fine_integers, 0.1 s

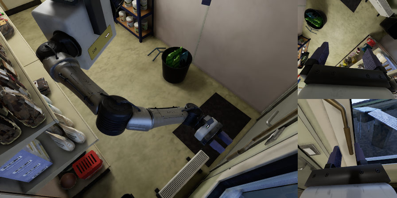R 772 -264 1133, 90 -43 0, -43 -90 0, 37. L 520 311 1352, 0 0 -100, 0 -100 0, 94. Base. Camera 597 -557 1786, -22 48 -85, 92 39 -1
77157,-26427,113293,19739,-4471,19741,3736,51999,31068,135166,31414,12,2,9400,0,0,0

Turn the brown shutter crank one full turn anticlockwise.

77754,-26899,113294,19742,-4473,19729,2536,51999,31075,135166,31412,15,1,9400,-7,4,0
